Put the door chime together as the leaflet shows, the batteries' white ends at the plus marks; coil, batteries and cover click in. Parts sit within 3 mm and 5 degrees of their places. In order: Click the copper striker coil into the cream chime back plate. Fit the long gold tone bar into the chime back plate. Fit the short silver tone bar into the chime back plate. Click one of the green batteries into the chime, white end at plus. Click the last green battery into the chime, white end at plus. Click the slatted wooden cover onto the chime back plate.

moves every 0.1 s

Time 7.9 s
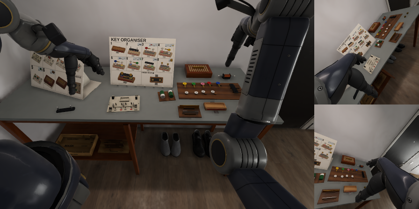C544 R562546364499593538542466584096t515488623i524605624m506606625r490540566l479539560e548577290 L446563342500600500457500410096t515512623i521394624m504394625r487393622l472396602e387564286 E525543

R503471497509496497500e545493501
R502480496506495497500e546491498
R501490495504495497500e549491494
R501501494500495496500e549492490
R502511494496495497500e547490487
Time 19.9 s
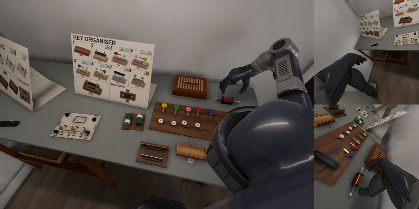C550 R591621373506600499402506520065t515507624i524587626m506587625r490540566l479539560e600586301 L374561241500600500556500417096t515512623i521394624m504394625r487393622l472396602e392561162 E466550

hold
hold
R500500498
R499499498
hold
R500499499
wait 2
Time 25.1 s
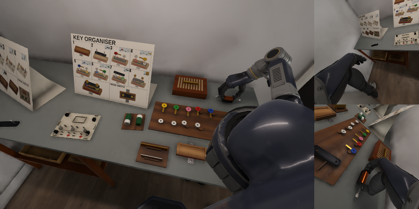C550 R590628373506600498402506520044t515520624i524579625m506579625r490541557l478542551e598589300 L374561241500600500556500417096t515512623i521394624m504394625r487393622l472396602e392561162 E466550

R483456496500499500500e505487502
R468463494e502495500
R455476492e499504498
R449488490500499501500e496511498
R447496490
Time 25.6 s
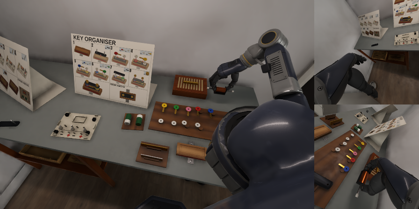C550 R571612370506600499402506518044t515520624i524579625m506579625r490542556l478542551e599588300 L374561241500600500556500417096t515512623i521394624m504394625r487393622l472396602e392561162 E466550

R446499490
R446499490
R446499491500499500500e491508509
R446499490e491505511
R446499490500499501500e488505514
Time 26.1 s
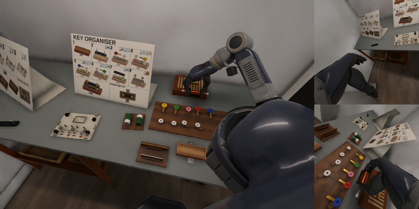C550 R541612365506600499402507517044t515520624i524579625m506579625r490542556l478542551e594594304 L374561241500600500556500417096t515512623i521394624m504394625r487393622l472396602e392561162 E466550

R446499490e486504516
R447499491e485502519
R446499491e483501521
R446499490500499500500e481499523
R447499490e478498524
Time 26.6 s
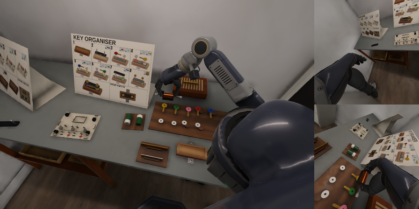C550 R510612360506600498401506516044t515520624i524579625m506579625r490542556l478542551e585595315 L374561241500600500556500417096t515512623i521394624m504394625r487393622l472396602e392561162 E466550

R447499490501499501500e475497525
R446499491501499501500e472495525
R446499491e468494525
R447499490e466493524
R447499490500499501500e463492523
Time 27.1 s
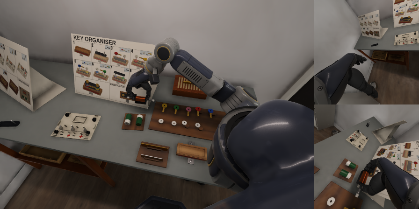C550 R480612355506600499401506514044t515520624i524579625m506579625r490542556l478542551e568592329 L374561241500600500556500417096t515512623i521394624m504394625r487393622l472396602e393561162 E466550

R447499491e460491521
R447499491
R447499490501499500500t502535488m500482495r500501500
R447499490
R447498491e454489508
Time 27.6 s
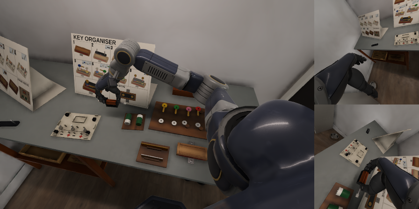C550 R449612349507600499401507512044t514520624i524579625m506579625r490543556l478542551e544586339 L374561241500600500556500417096t515512623i521394624m504394625r487393622l472396602e393561162 E466550

R447498491e454487505
R447499491500499501500e453487501
R447500491e451488497
R449501492e452489493
R457511493501499501500e461496490
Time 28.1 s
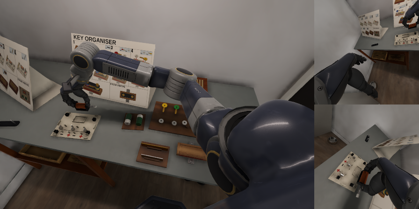C550 R419612344506600498401507511044t513520624i524579625m507579625r490543556l478542551e517579338 L374561241500600500556500417096t515512623i521394624m504394625r487393622l472396602e393561162 E466550

R468522495
R484526498
R497523501
R502513501
Rt505535488
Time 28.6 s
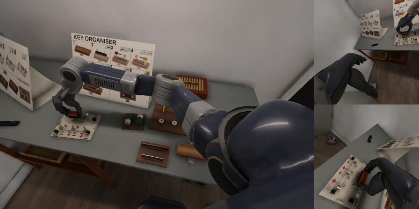C550 R410623343506600499401506511044t513520624i524579625m507579625r490543556l478542551e509583334 L374561241500600500556500417096t515512623i521394624m504394625r487393622l472396602e393561162 E466550

hold
hold
hold
hold
R503499501
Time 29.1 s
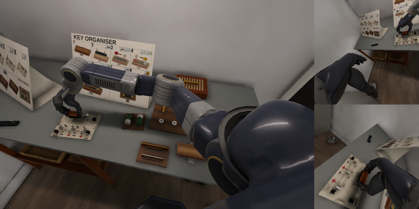C550 R410624343506600499401506511044t514520624i524579625m507579625r490543556l478542551e509583334 L374561241500600500556500417096t515512623i521394624m504394625r487393622l472396602e393561162 E466550

hold
R502499500
hold
hold
R501506501500502499500
R501512502500503499500
